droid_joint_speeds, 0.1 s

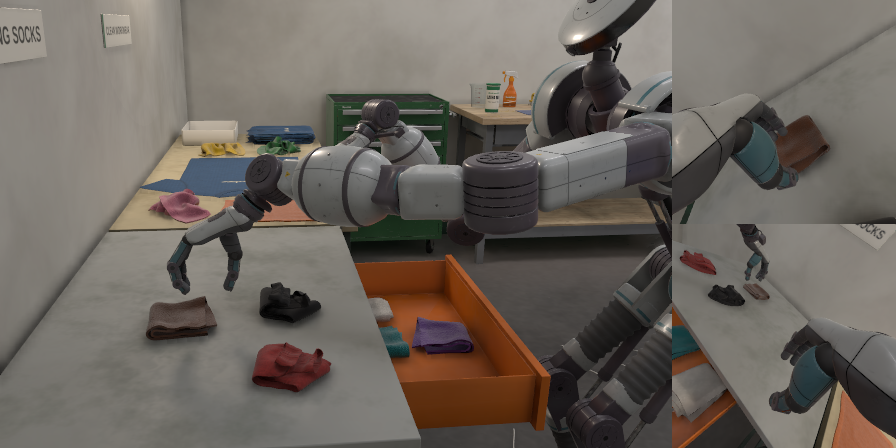R joints 51 30 10 122 -131 98 172, 670 -335 954, 13 6 -99, 90 42 14, 65, tips 21 15 153, 30 101 154, 6 101 155. L joints 114 27 -90 70 50 -59 59, 1003 116 897, 9 1 -100, -99 -9 -9, 65, tips 21 -16 153, 30 -101 155, 5 -101 155. Torso joints 395. Base. Camera 906 1321 1394, -13 -94 -30, -99 13 1

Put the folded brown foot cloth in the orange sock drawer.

[0.00, 0.00, 0.00, 0.03, 0.00, 0.02, 0.02, 0.45, 0.000, 0.000, 0.000, 0.000, 0.000, 0.000, 0.000, 0.000, 0.000, -0.12, -0.12, 0.01, -0.20, -0.09, 0.11, 0.00, 0.45, 0.000, 0.000, 0.000, 0.000, 0.000, 0.000, 0.000, 0.000, 0.000, 0.000, 0.000, 0.000, 0.00]
